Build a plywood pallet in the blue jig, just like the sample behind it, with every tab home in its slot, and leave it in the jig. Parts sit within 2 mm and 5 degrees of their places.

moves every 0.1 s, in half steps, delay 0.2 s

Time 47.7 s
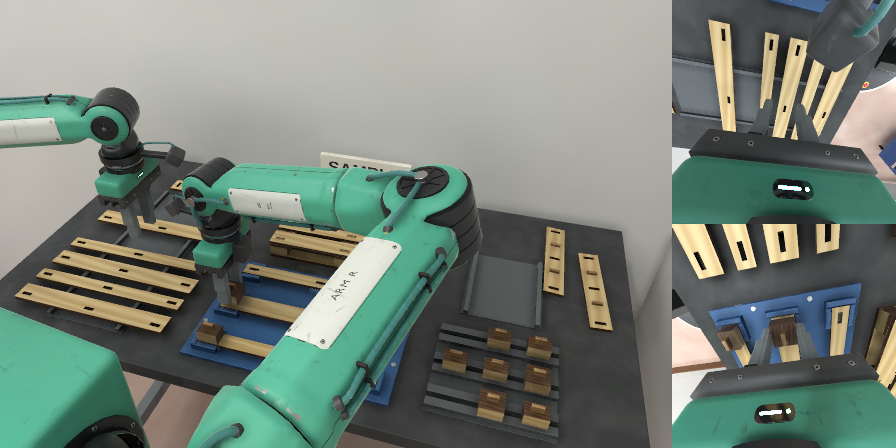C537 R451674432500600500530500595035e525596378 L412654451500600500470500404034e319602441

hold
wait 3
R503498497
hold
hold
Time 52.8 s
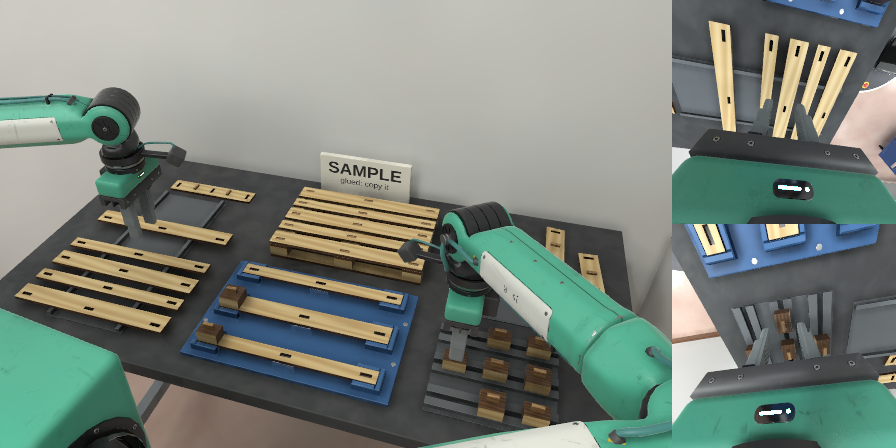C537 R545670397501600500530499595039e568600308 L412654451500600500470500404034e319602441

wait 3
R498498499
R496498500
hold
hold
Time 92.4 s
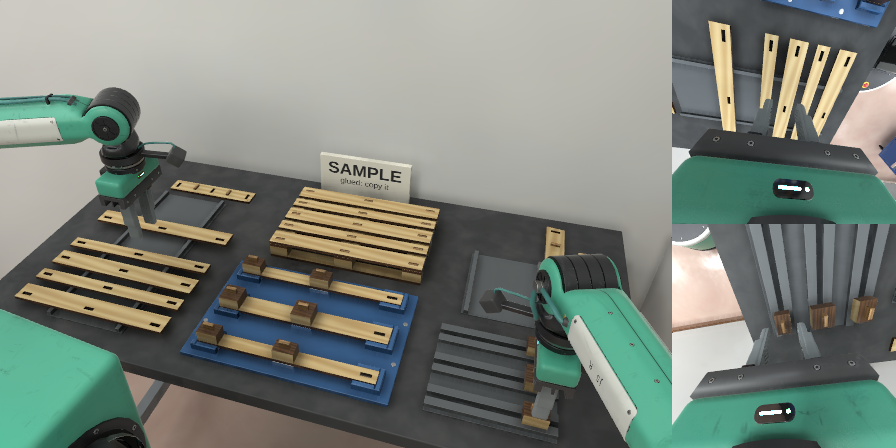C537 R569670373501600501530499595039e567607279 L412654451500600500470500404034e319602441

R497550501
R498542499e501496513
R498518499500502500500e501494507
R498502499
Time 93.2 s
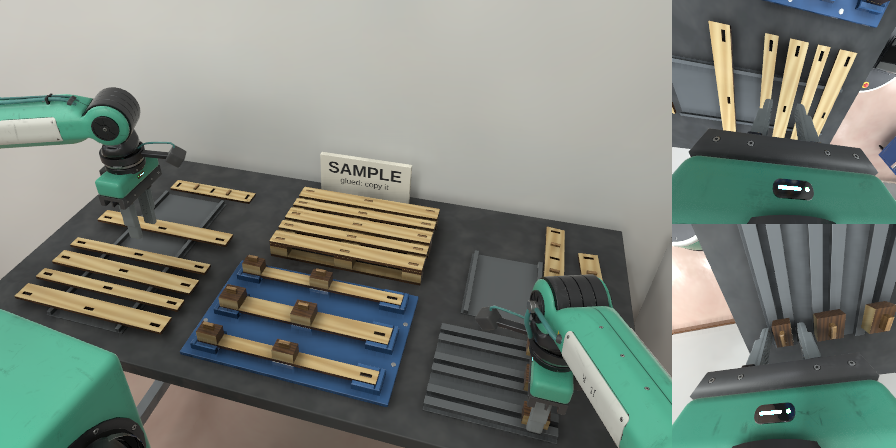C537 R569679373501600501531499595039e567607280 L412654451500600500470500404034e319602441

hold
hold
R498484499
R498462499
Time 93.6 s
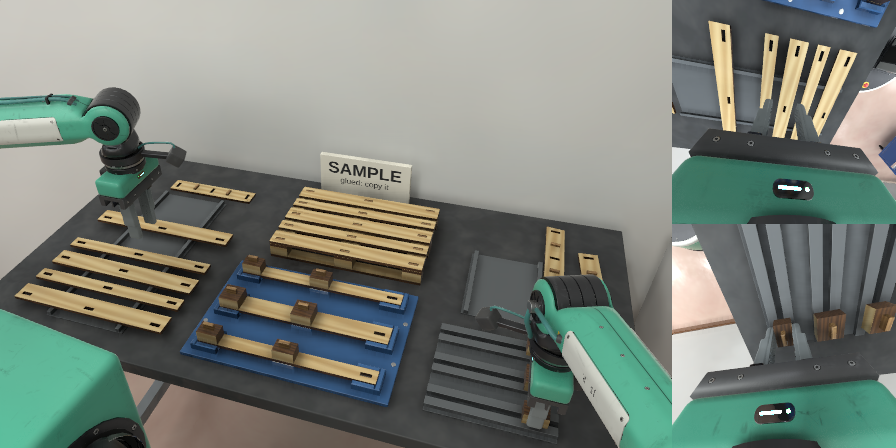C537 R569679373501600501531499595024e567607280 L412654451500600500470500404034e319602441

R486442503
R462434508
R435446516
R409472525
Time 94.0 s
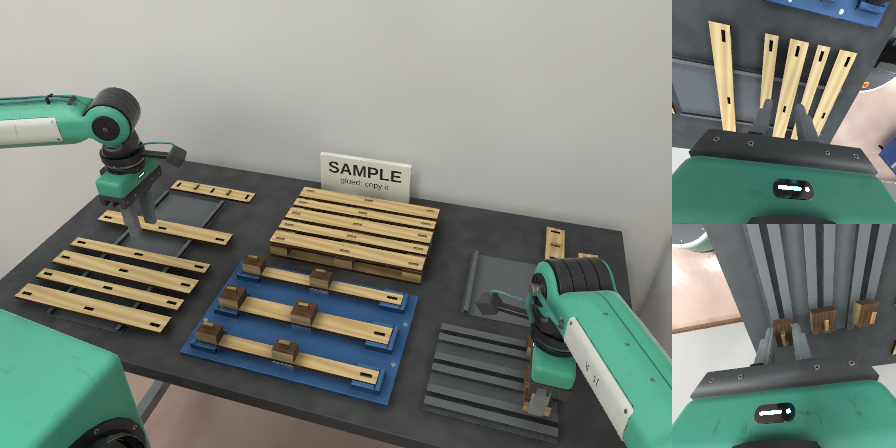C537 R567670373501600501531499595024e567606279 L412654451500600500470500404034e319602441

R394494530e505482556
R392498531e503478566
R393496529e501480570
R393498529e498484577
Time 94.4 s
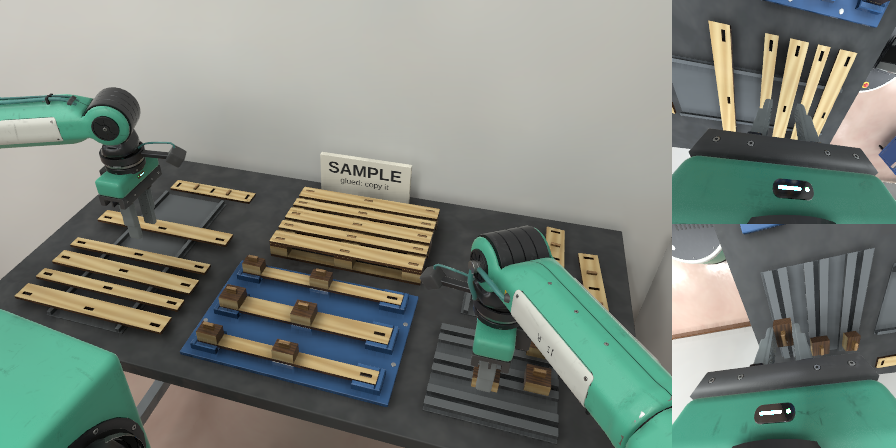C537 R547665379501600501531499595024e568603287 L412654451500600500470500404034e319602441

R393500529e494478582
R393498529e489478589
R402506527
R417522522
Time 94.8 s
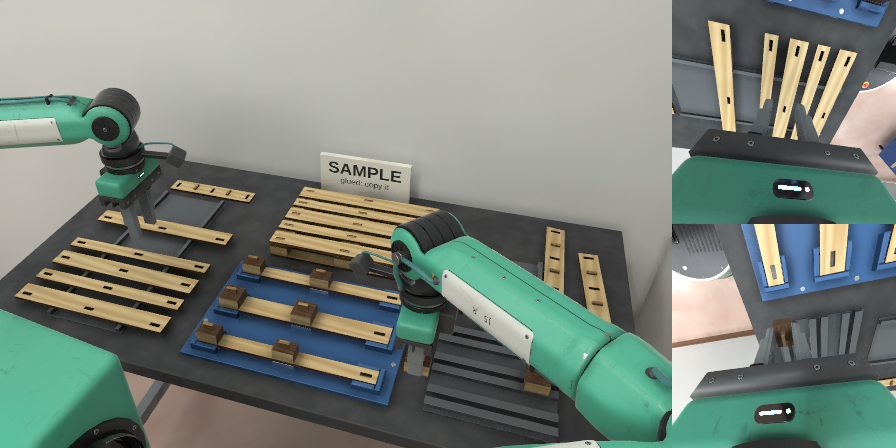C537 R524665386501600501531499595024e568599302 L412654451500600500470500404034e319602441

R444536514
R474538506
R493530501
R499514497500500500500
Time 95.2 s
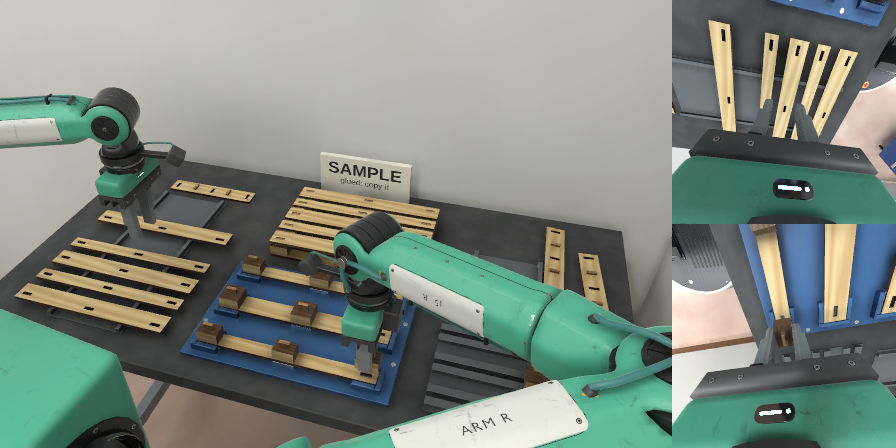C537 R509671391501600501531499595024e566598318 L412654451500600500470500404034e319602441

hold
hold
hold
hold
hold
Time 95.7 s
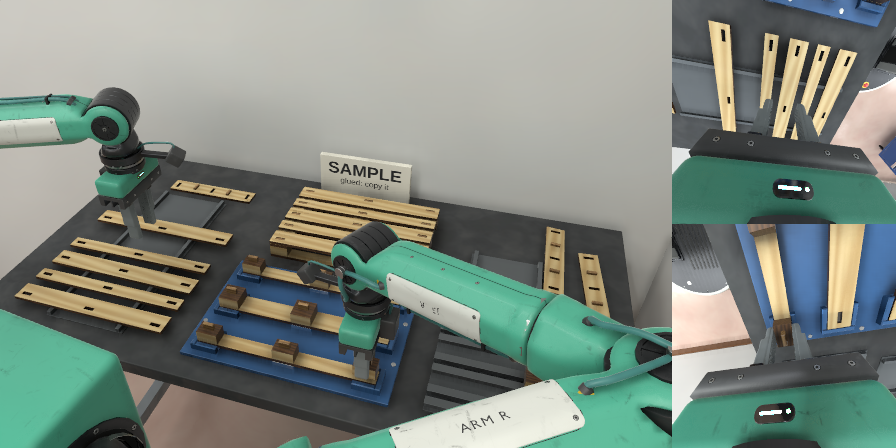C537 R508674391501600501531499595024e565599320 L412654451500600500470500404034e319602441

hold
R501498498
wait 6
R499500497
R499502497
R499504497
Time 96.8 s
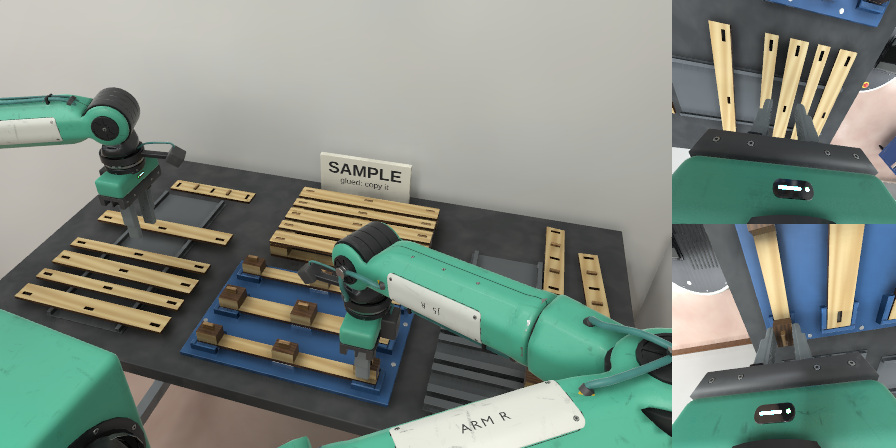C537 R509674391501600501531499595024e565599319 L412654451500600500470500404034e319602441

hold
R498502499
R498504499
R498508499
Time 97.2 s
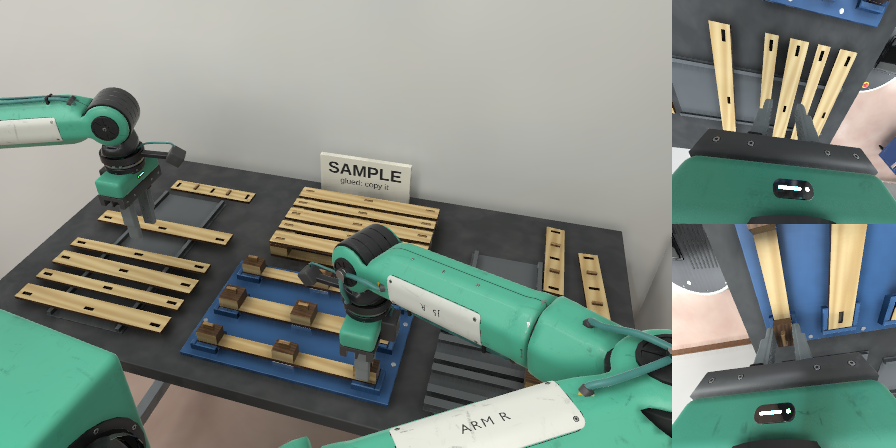C537 R509675391501600501531499595024e566600319 L412654451500600500470500404034e319602441

R499510497
R499508497
hold
hold
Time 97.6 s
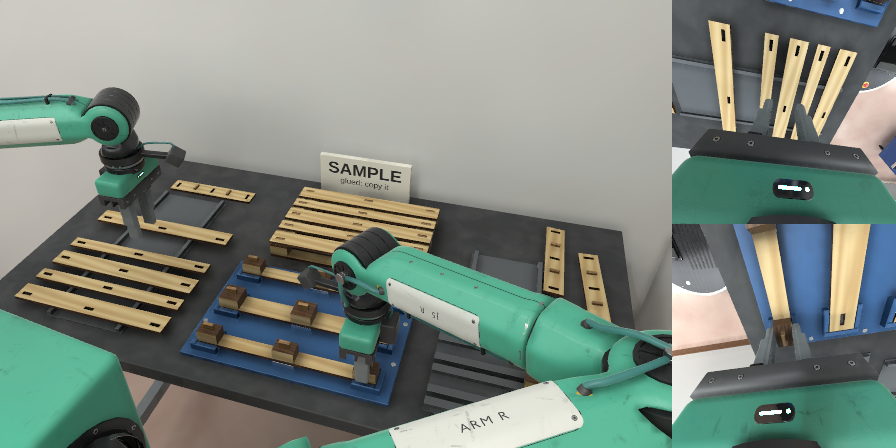C537 R508676391501600501530499595024e566601320 L412654451500600500470500404034e319602441

R499504497498500499510
hold
hold
hold
hold
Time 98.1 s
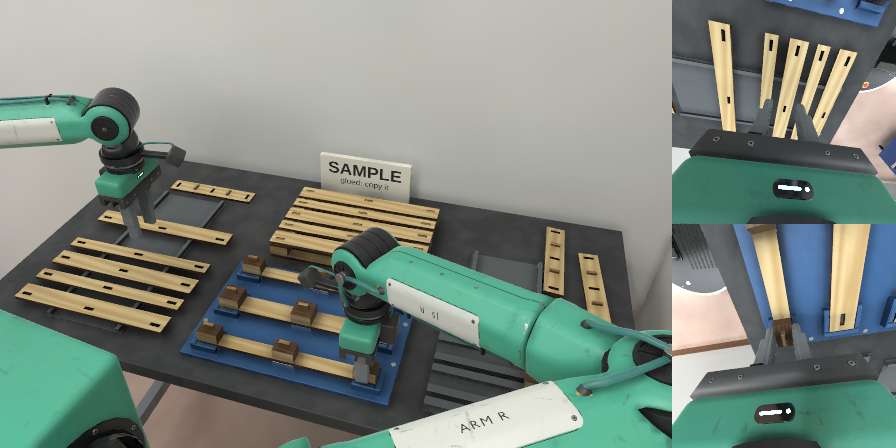C537 R508676391501600500531499595024e565601320 L412654451500600500470500404034e319602441

hold
hold
hold
R498484499
R498460499
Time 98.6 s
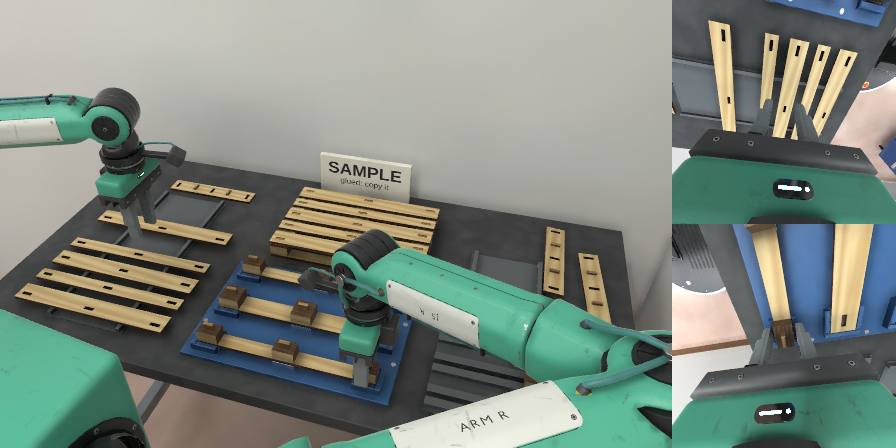C537 R508677391501600500531500595034e565601320 L412654451500600500470500404034e319602441

R512442498502500501516e501476483
R532434496e502474470
R560444497500498500500
R588472496
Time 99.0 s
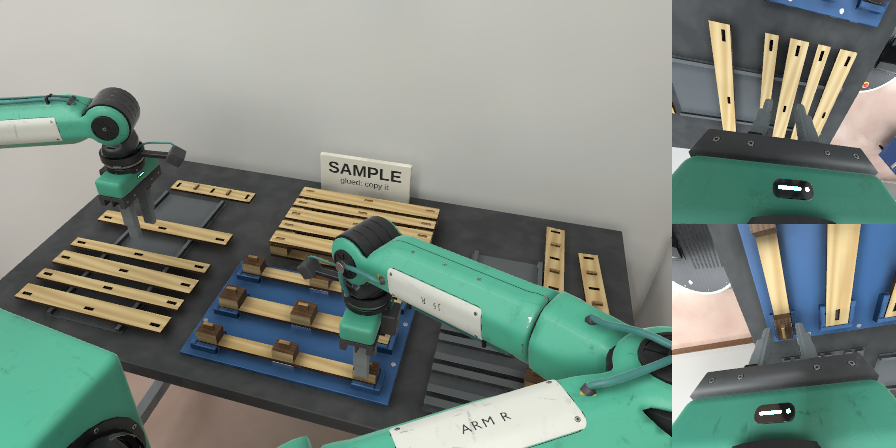C537 R509670391501600501531499595035e566598318 L412654451500600500470500404034e319602441

R604492495
R609500493
R608498495e504510458
R608498495e502506468
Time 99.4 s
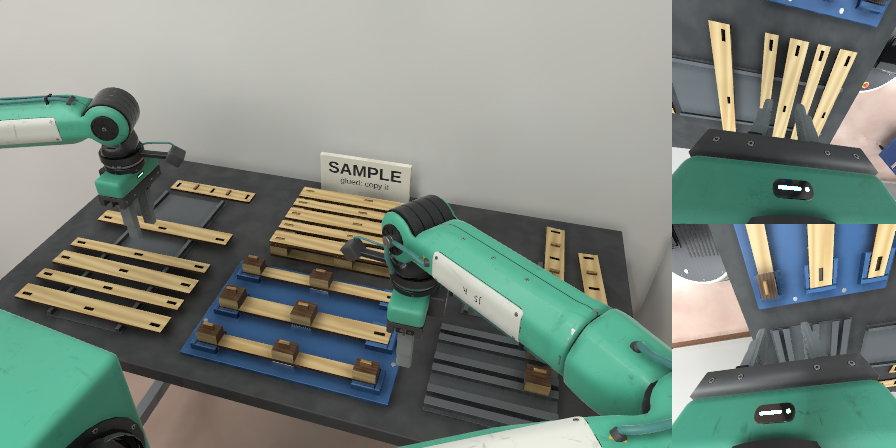C537 R527663390500600501530499595050e567598306 L412654451500600500470500404034e319602441

R607498497e502504470
R608500495
R604504495
R597510497
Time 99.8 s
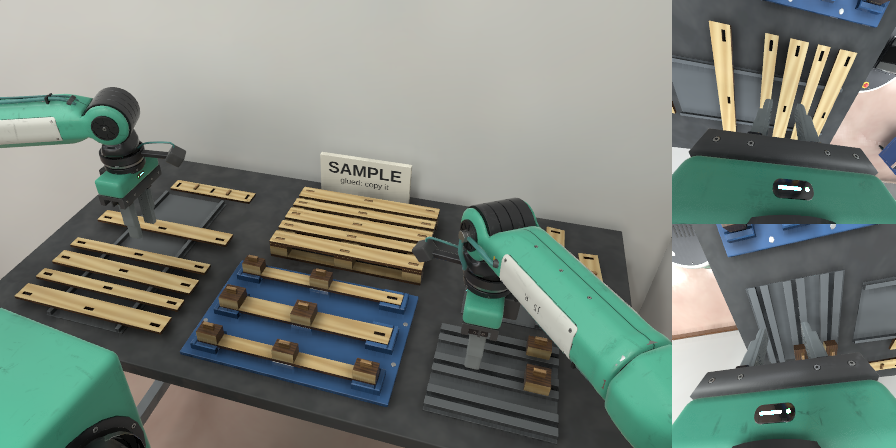C537 R551663389500600500530500595050e568600297 L412654451500600500470500404034e319602441

R573524496
R539536499
R513532499
R501514498
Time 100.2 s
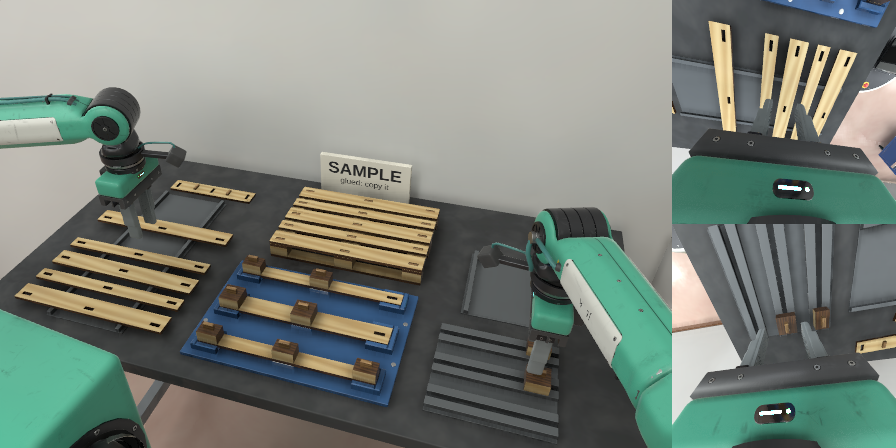C537 R572666388500600500530500595050e568602294 L412654451500600500470500404034e319602441

hold
hold
hold
hold
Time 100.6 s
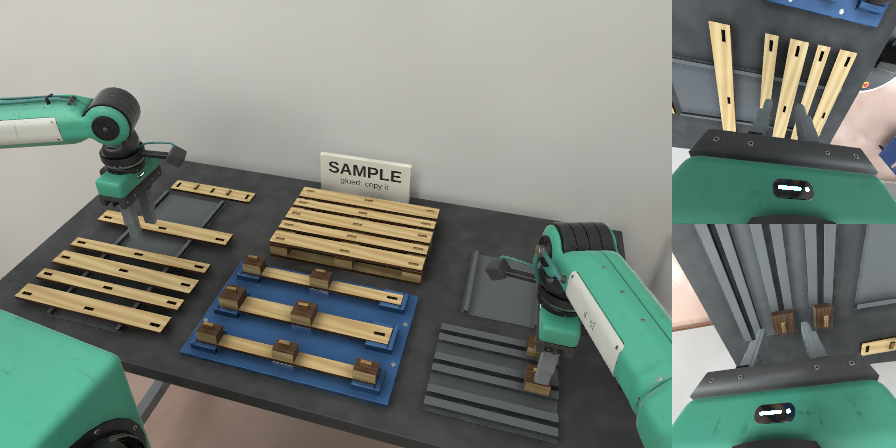C537 R574670388501600500530500595050e568604295 L412654451500600500470500404034e319602441

hold
hold
R496496500
hold
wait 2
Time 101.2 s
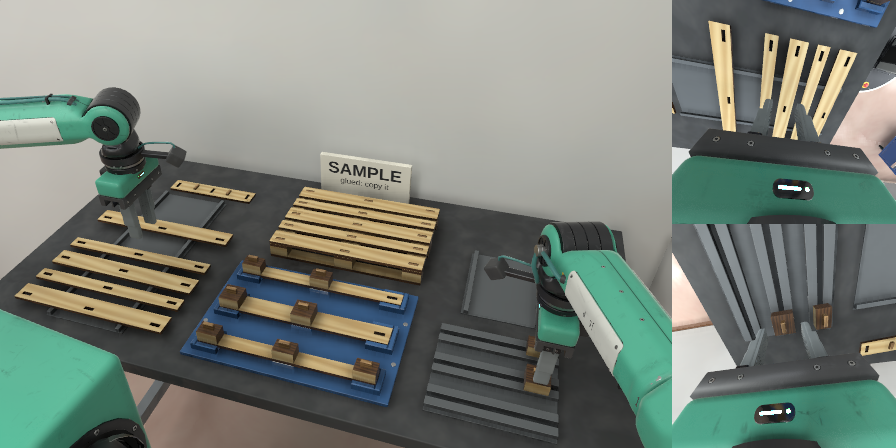C537 R574670388501600500530499595050e568604295 L412654451500600500470500404034e319602441

R498528499
R499552497500502500500
R499542497e501506509
R498518499e500500504
Re500496506
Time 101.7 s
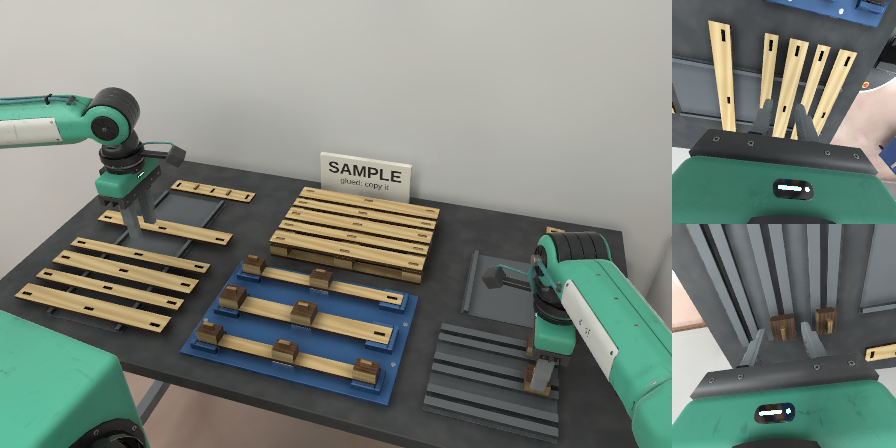C537 R574676388501600500530500595050e569605296 L412654451500600500470500404034e319602441

hold
hold
R498498499500500500460
R499498497500500500460
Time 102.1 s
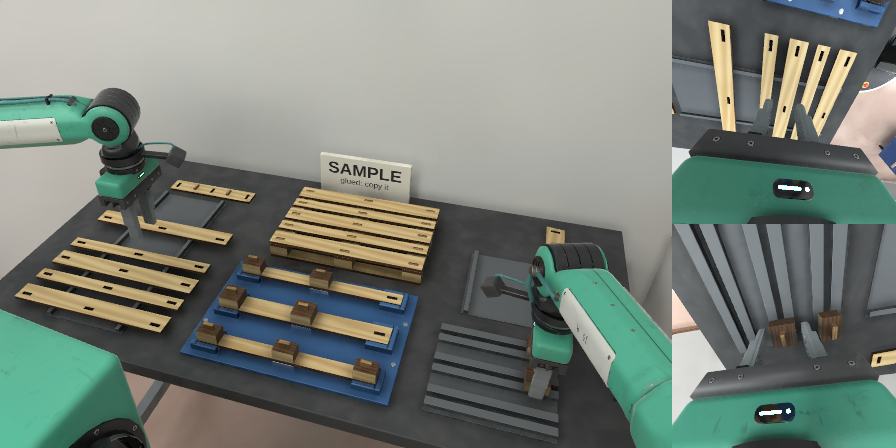C537 R574679388501600500531499595050e569605296 L412654451500600500470500404034e319602441

R499498497500500500460
R498498499500500500490
R498494499500500500490
R498472499500500500490
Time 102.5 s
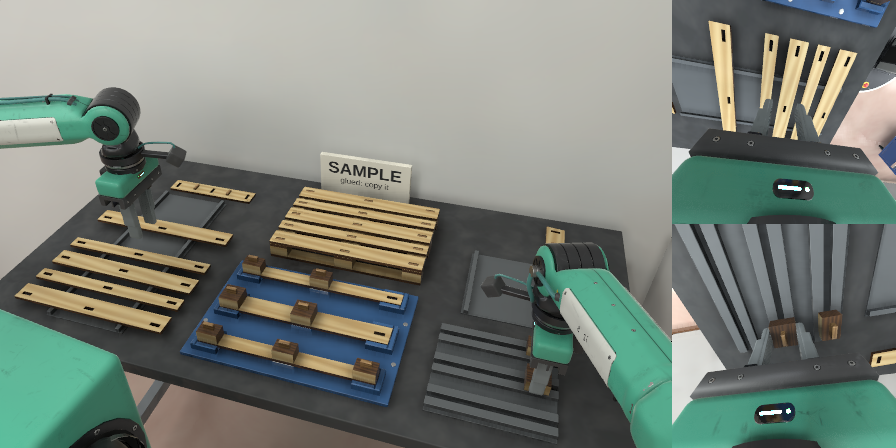C537 R574679388501600500531500595035e569605296 L412654451500600500470500404034e319602441

R494450500
R473436508
R450438516
R423460529
